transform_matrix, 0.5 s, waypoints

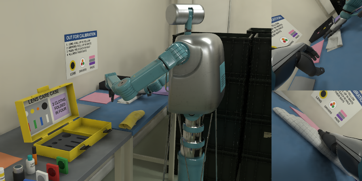R 496 -220 785, 38 1 -92, 92 -1 38, 29, tips 54 104 74, 27 143 97, 4 153 102. L 530 40 887, 13 -22 -97, -51 82 -26, 40, tips 15 -19 124, 21 -74 125, 4 -74 125. Base. Camera -378 1782 1462, 38 -89 -26, -92 -39 1
right matrix: 0.004 0.924 0.382 0.496 1.000 -0.007 0.005 -0.220 0.007 0.382 -0.924 0.785; gripper: 0.029; thumb: 0.054 0.104 0.074; index: 0.027 0.143 0.097; middle: 0.004 0.153 0.102
left matrix: -0.851 -0.508 0.134 0.530 -0.526 0.822 -0.220 0.040 0.001 -0.258 -0.966 0.887; gripper: 0.040; thumb: 0.015 -0.019 0.124; index: 0.021 -0.074 0.125; middle: 0.004 -0.074 0.125
base: 0.000 0.000 0.000

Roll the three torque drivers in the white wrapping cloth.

right matrix: 0.006 0.927 0.375 0.504 1.000 -0.005 -0.004 -0.221 -0.002 0.375 -0.927 0.782; gripper: 0.030; thumb: 0.056 0.102 0.077
left matrix: -0.851 -0.509 0.134 0.530 -0.526 0.822 -0.220 0.040 0.002 -0.258 -0.966 0.887
